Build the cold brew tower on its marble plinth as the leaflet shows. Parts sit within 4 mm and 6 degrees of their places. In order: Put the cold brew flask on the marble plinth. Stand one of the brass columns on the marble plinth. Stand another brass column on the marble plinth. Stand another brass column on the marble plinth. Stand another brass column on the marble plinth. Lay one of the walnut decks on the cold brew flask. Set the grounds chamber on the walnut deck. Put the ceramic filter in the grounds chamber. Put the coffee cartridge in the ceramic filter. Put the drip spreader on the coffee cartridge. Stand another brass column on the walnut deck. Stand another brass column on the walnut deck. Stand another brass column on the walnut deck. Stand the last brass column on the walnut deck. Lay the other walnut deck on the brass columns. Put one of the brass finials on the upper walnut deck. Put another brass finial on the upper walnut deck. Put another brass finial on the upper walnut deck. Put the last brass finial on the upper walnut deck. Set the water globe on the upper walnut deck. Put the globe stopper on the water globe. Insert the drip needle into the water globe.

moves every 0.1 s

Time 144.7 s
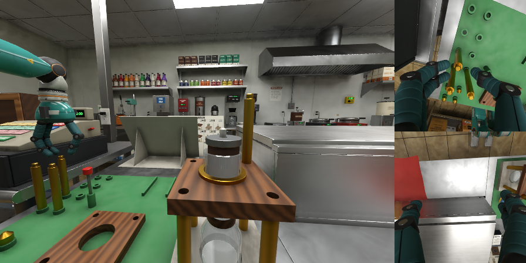C507 R582480290500600500400500508126t500425646i512574647m488574647e624449234 L390531351500600500598500518034t500526646i512475647m488475647e385468277 E505507

L500522500t500491500i500508500m500510499
L500516500t500488500i500512500m500513499
L500509500t500491500i500509500m500509500
L500504501t500493497i500506498m500506498
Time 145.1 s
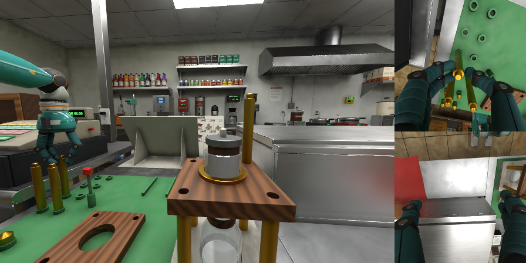C507 R582480290500600500400500508126t500425646i512574647m488574647e624449234 L390537351500600500598500518014t500516646i512485647m488485647e385471277 E505507

Lt500497500i500503500m500503500
L500500500t500493497i500505498m500505498
Lt500484494i500512496m500512496
Lt500476487i500519491m500519491
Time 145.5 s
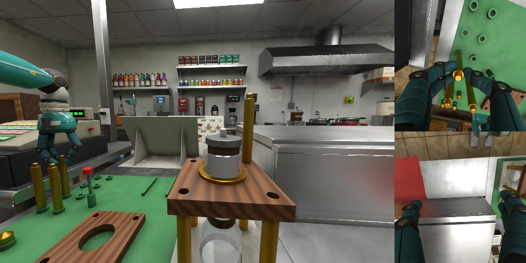C507 R582480290500600500400500508126t500425646i512574647m488574647e624449234 L390537352500600500598500518007t500512644i512488646m488488646e385471278 E505507

Lt500477487i500519491m500520491
Lt500477487i500519491m500520491
hold
hold
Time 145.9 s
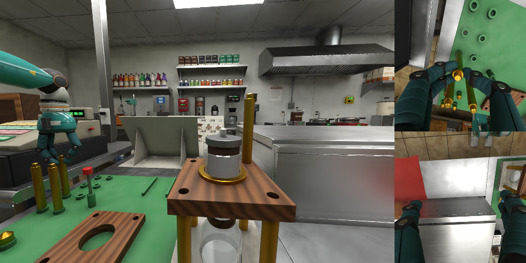C507 R582480290500600500400500508126t500425646i512574647m488574647e624449234 L390537352500600500598500518006t500511644i512488645m488489646e385471278 E505507

L501493500
L501484500
L505472498
L512464494
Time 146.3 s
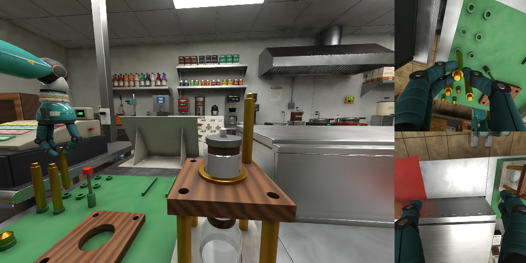C507 R582480290500600500400500508126t500425646i512574647m488574647e624449234 L392529351500600500598500518005t500511644i512488645m488489646e385468277 E505507

L521460489
L529460485
L534462483
L536465481
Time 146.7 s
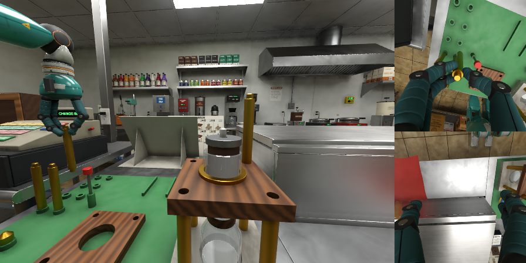C507 R582480290500600500400500508126t500425646i512574647m488574647e624449234 L405512344500600501598500518005t500511644i512488645m488489646e383459273 E505507

L538467481e502481496
L539468480
L540469480
L540469480
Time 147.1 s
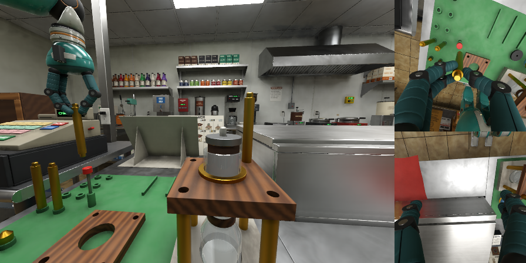C507 R582480290500600500400500508126t500425646i512574647m488574647e624449234 L422497336500600501598500518005t500511644i512488645m488489646e385452272 E505507

L542472479499500500500
L542474479
L543474479
L543475479
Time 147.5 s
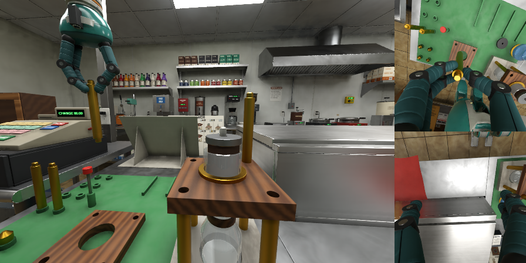C507 R582480290500600500400500508126t500425646i512574647m488574647e624449234 L441486327500600500598500518005t500511644i512488645m488489646e390446274 E505507

L544478478e520484506
L544479478e522483506
L545481477e524485507
L545484477e526487508
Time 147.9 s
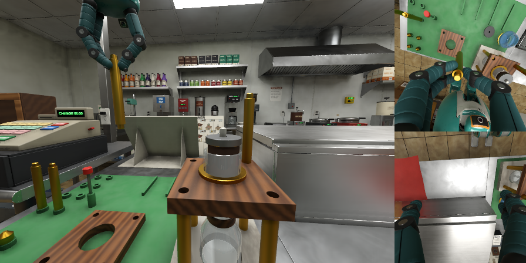C507 R582480290500600500400500508126t500425646i512574647m488574647e624449234 L461477317500600500598500518005t500511644i512488645m488489646e400439277 E505507

L546484477e529486507
L547487477e531487507
L548489477e533487506
L548493477
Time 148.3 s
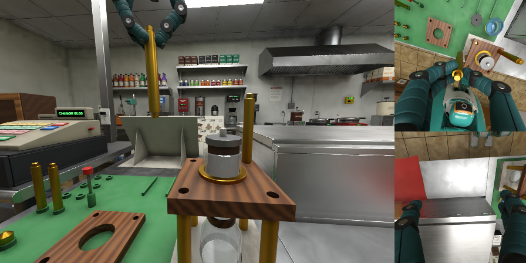C507 R582480290500600500400500508126t500425646i512574647m488574647e624449234 L482472307500600500598500518005t500511644i512488645m488489646e413433280 E505507

L548496476
L547501475
L547506476
L546512477499500500500
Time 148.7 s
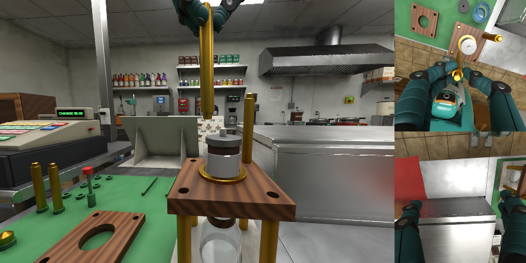C507 R582480290500600500400500508126t500425646i512574647m488574647e624449234 L503473296500600500598500518005t500511644i512488645m488489646e429430282 E505507

L544520479
L540526481e532504502
L529529486e523506502
L518528491
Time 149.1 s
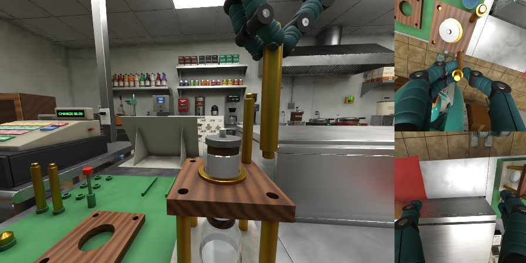C507 R582480290500600500400500508126t500425646i512574647m488574647e624449234 L518485289499600499598501518005t500511644i512488645m488489646e443432283 E505507

L508524496
L503518499
L500509500
hold
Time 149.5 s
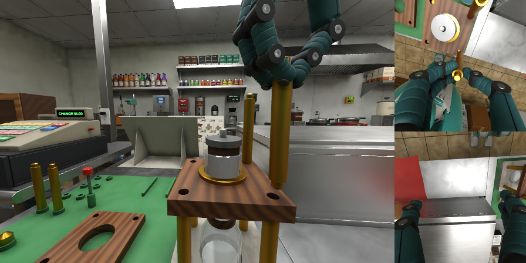C507 R582481290500600500400500508126t500425646i512574647m488574647e624449234 L519491288500600499598500518005t500511644i512488645m488489646e445436285 E505507

hold
hold
hold
L499502501
L498504501
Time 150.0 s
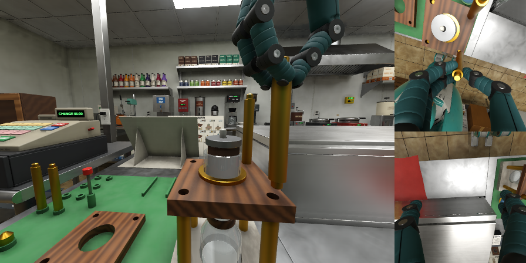C507 R582481290500600500400500508126t500425646i512574647m488574647e624449234 L519491288500600499598500518005t500511644i512488645m488489646e445436285 E505507

L497505500
L498505500t500478489i500520491
L499505500
L500505500
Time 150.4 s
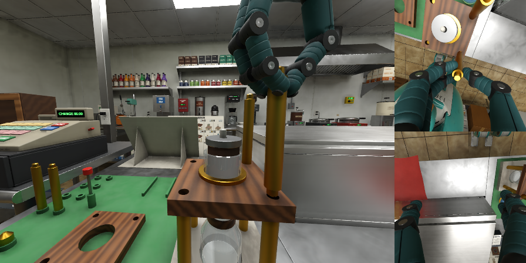C507 R582481290500600500400500508126t500425646i512574647m488574647e624449234 L518494288500600499598500518005t500511644i512488646m488489646e444437285 E505507

L500505501
L500506501
L500506500
hold
